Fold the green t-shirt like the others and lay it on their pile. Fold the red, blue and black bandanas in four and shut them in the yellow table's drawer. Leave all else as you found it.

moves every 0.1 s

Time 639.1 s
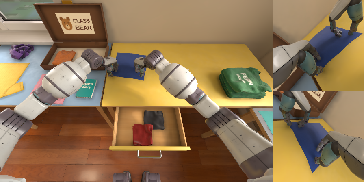C558 R507667388499600502458498591026t522535653i530581655m506582654e598628284 L458667389500600501462501408028t521466653i530417655m506418655e377615275 E500558

R501502469 L501501470e484499482
R500502470 L501501470500500500500
R501502470500499500500 L502501469
R502502469 L501500470500499500500
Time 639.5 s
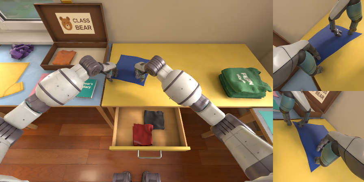C558 R508666376499600502456498590026t522535653i530581655m506582654e603631277 L459667376500600501462501408028t521466653i530417655m506418655e372615267 E500558

R502502469 L501500470
R501502469t500496500 L501501469
R501502469 L501500469
R501502469499499500500 L501501469499499500500
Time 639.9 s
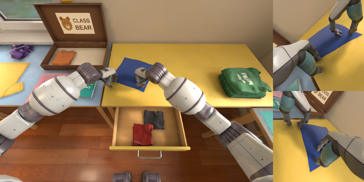C558 R508667364499600502456498590027t521534653i530581655m506582654e608633269 L459667364500600502463502407028t521466653i530417655m506418655e367615259 E500558

R501502469e513501483 L501501470
R502502470t500498501 L502501470
R501502470 L502500470e489495484
R501502469500499500500 L501501469e488495484
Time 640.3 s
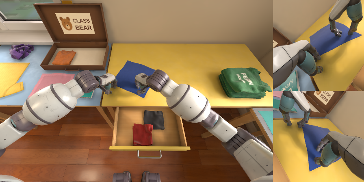C558 R509667352499600501456498590027t521534653i530581655m506582654e612634263 L460667352500600501464501407028t521466653i530417655m506418655e363615252 E500558

R501502468 L500501470
R501502468 L501501469499499500500
R501502470 L501500471
R501502477 L501500476
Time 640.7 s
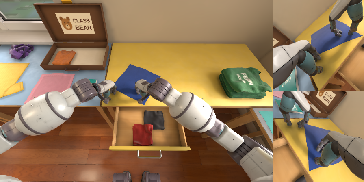C558 R509666340499600502455498589026t521535653i530581655m506582654e616635255 L460667340501600501465501406028t521466653i530417655m506418655e359613245 E500558

R500502484 L500500485
R500502492 L501501493
R500502497
hold
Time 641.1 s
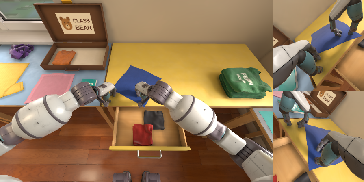C558 R509666337499600502455498589026t521534653i530581655m506582654e617635252 L460667337501600501465501406028t521466653i530417655m506418655e358613242 E500558

R500502499500499500500t501498500
hold
hold
R500496500500504500500 L501493506500503500500
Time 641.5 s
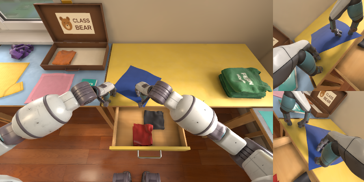C558 R509666337499600501454498589026t521535653i530581655m506582654e617635252 L461667337500600500464501407028t521466653i530417655m506418655e358613242 E500558

R501491501499507499500 L503487513500507500500
R501490502499510499500t500499500 L505488519500510500500
R502495502500512500500t499501500 L507495521499512500500
R503499502500513500500e490507497 L508499522499512500500
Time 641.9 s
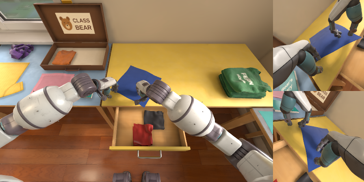C558 R510664337499600501468499595028t522533653i530581655m506582654e614638252 L463663344500600500451500413028t521466653i530417655m506418655e359610249 E500558

R504500503500512500500 L509498523500512500500
R505499504500511500500t500501500 L510499522501511500500
R505500503500511500500 L510499522500511500500
R505500504500511499500 L511499521500511500500
